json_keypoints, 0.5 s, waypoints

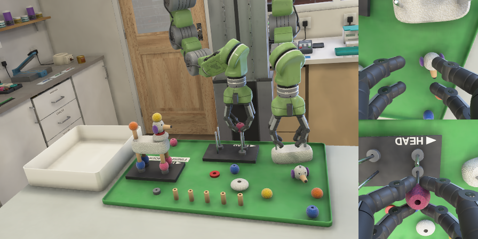R 412 67 134, 0 0 -100, 1 100 0, 3, tips 19 -9 145, 18 9 146, -18 9 145, -18 -11 146. L 503 227 130, 0 0 -100, -15 99 0, 32, tips 18 24 147, 18 -24 147, -18 -24 147, -18 24 147. Base. Camera 1462 265 647, -85 -34 -40, -31 94 -15
{"right": {"points": [412.3, 67.6, 254.0, 412.4, 56.0, 134.0, 412.6, 78.6, 134.0], "thumb": [19.1, -9.3, 145.2], "index": [18.4, 9.3, 145.7], "middle": [-18.4, 9.5, 145.1], "ring": [-18.4, -10.7, 145.6]}, "left": {"points": [502.1, 227.2, 250.1, 498.7, 252.2, 130.0, 506.4, 201.2, 130.2], "thumb": [18.5, 23.8, 147.0], "index": [18.4, -23.8, 147.0], "middle": [-18.4, -23.6, 146.8], "ring": [-18.4, 23.6, 146.7]}, "base": [0.0, 0.0, 0.000]}

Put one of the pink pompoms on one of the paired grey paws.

{"right": {"points": [412.3, 67.6, 225.7, 412.4, 57.4, 105.7, 412.6, 77.4, 105.7], "thumb": [18.1, 1.2, 140.5], "index": [19.4, -7.7, 136.7], "middle": [-17.4, -4.5, 138.1], "ring": [-17.4, 7.3, 136.6]}, "left": {"points": [501.8, 227.1, 250.1, 498.3, 252.2, 130.0, 506.2, 200.9, 130.3], "thumb": [18.5, 23.6, 147.0], "index": [18.4, -23.7, 147.0], "middle": [-18.4, -23.7, 146.8], "ring": [-18.4, 22.9, 146.7]}, "base": [0.2, -0.1, 0.000]}
